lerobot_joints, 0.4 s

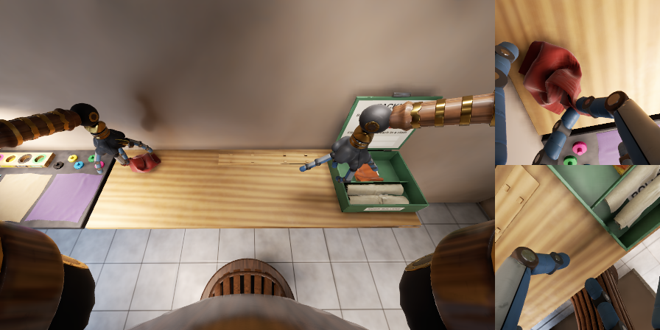R joints 66 107 -120 125 -93 55 56, 520 -367 209, 0 0 -100, -100 0 0, 39, tips 0 -29 179, 146 0 157, 0 30 179, -146 0 158. L joints 69 89 -117 85 -89 63 -132, 641 588 117, 0 0 -100, -85 -53 0, 0, tips 0 11 176, 115 0 177, 0 -9 174, -116 0 177. Torso joints 459. Base. Head 0 56. Camera 107 1 871, 56 0 -83, 0 -100 0
{"right_j1.pos": 66.1, "right_j2.pos": 107.1, "right_j3.pos": -120.5, "right_j4.pos": 125.4, "right_j5.pos": -93.3, "right_j6.pos": 55.4, "right_j7.pos": 55.7, "right_grip.pos": 20, "right_thumb_x.pos": 0.0, "right_thumb_y.pos": -29.2, "right_thumb_z.pos": 178.6, "right_index_x.pos": 146.3, "right_index_y.pos": 0.0, "right_index_z.pos": 157.2, "right_middle_x.pos": 0.0, "right_middle_y.pos": 29.8, "right_middle_z.pos": 178.8, "right_ring_x.pos": -145.8, "right_ring_y.pos": 0.3, "right_ring_z.pos": 157.8, "left_j1.pos": 69.5, "left_j2.pos": 88.9, "left_j3.pos": -117.1, "left_j4.pos": 85.1, "left_j5.pos": -88.8, "left_j6.pos": 62.7, "left_j7.pos": -132.5, "left_grip.pos": 0, "left_thumb_x.pos": 0.0, "left_thumb_y.pos": 10.6, "left_thumb_z.pos": 175.5, "left_index_x.pos": 115.4, "left_index_y.pos": 0.0, "left_index_z.pos": 177.0, "left_middle_x.pos": 0.2, "left_middle_y.pos": -8.6, "left_middle_z.pos": 174.5, "left_ring_x.pos": -116.1, "left_ring_y.pos": -0.1, "left_ring_z.pos": 176.7, "t1.pos": 459.3, "forward.pos": 0.0, "left.pos": 0.0, "turn_left.pos": 0.0, "pan.pos": -0.1, "tilt.pos": 56.0}

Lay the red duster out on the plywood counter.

{"right_j1.pos": 66.2, "right_j2.pos": 107.1, "right_j3.pos": -120.4, "right_j4.pos": 125.4, "right_j5.pos": -93.2, "right_j6.pos": 55.4, "right_j7.pos": 55.5, "right_grip.pos": 20, "right_thumb_x.pos": 0.0, "right_thumb_y.pos": -29.3, "right_thumb_z.pos": 178.7, "right_index_x.pos": 146.7, "right_index_y.pos": 0.0, "right_index_z.pos": 157.2, "right_middle_x.pos": 0.0, "right_middle_y.pos": 29.9, "right_middle_z.pos": 178.8, "right_ring_x.pos": -145.4, "right_ring_y.pos": 0.3, "right_ring_z.pos": 158.0, "left_j1.pos": 69.6, "left_j2.pos": 89.1, "left_j3.pos": -117.0, "left_j4.pos": 85.3, "left_j5.pos": -88.5, "left_j6.pos": 62.9, "left_j7.pos": -132.3, "left_grip.pos": 0, "left_thumb_x.pos": 0.0, "left_thumb_y.pos": -2.9, "left_thumb_z.pos": 166.6, "left_index_x.pos": 115.0, "left_index_y.pos": 0.0, "left_index_z.pos": 177.2, "left_middle_x.pos": 0.2, "left_middle_y.pos": 11.7, "left_middle_z.pos": 160.5, "left_ring_x.pos": -116.2, "left_ring_y.pos": -0.1, "left_ring_z.pos": 176.8, "t1.pos": 459.4, "forward.pos": 0.1, "left.pos": 0.0, "turn_left.pos": 0.0, "pan.pos": 0.0, "tilt.pos": 56.0}
